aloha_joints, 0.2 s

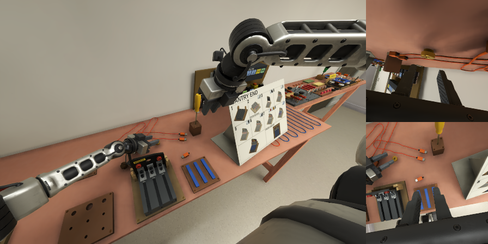R joints 137 67 -121 131 -87 78 -118, 387 -250 307, 37 0 -93, 0 -100 0, 24. L joints 60 16 -90 62 -75 13 -42, 577 -68 50, 43 -75 -50, 87 50 1, 40. Torso joints 473. Base. Camera 118 -35 536, 70 -31 -64, -41 -91 0
[1.050, 0.274, -1.578, 1.090, -1.309, 0.222, -0.727, 0.36, 2.397, 1.166, -2.105, 2.294, -1.523, 1.366, -2.064, 0.22, 0.473, 0.000, 0.000, 0.000]

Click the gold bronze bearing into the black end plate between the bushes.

[1.046, 0.269, -1.577, 1.084, -1.310, 0.220, -0.730, 0.36, 2.396, 1.166, -2.106, 2.294, -1.525, 1.365, -2.063, 0.22, 0.473, 0.000, 0.000, 0.000]
